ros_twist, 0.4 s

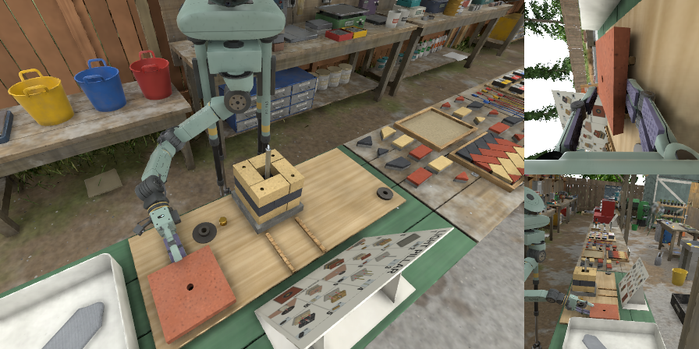R 822 -210 51, 87 40 -29, -26 -12 -96, 48. Base. Camera 1176 -16 715, -70 9 -70, 12 99 1

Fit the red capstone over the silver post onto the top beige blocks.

twist: {linear: {x: 0.024, y: 0.011, z: 0.010}, angular: {x: 0.15, y: -0.32, z: 0.00}}
gripper: {position: 0.045}
cmd_vel: {linear: {x: 0.000, y: 0.000}, angular: {z: 0.000}}
